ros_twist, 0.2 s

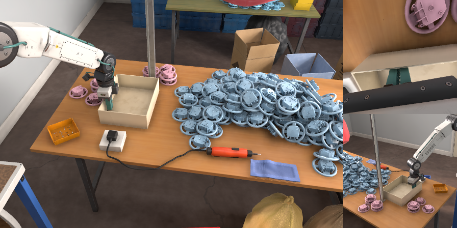R 544 609 36, 0 0 -100, -4 100 0, 4. Camera 889 -287 840, -7 74 -67, 99 10 1

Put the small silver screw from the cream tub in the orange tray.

twist: {linear: {x: 0.000, y: -0.009, z: 0.231}, angular: {x: 0.01, y: -0.01, z: 0.17}}
gripper: {position: 0.000}
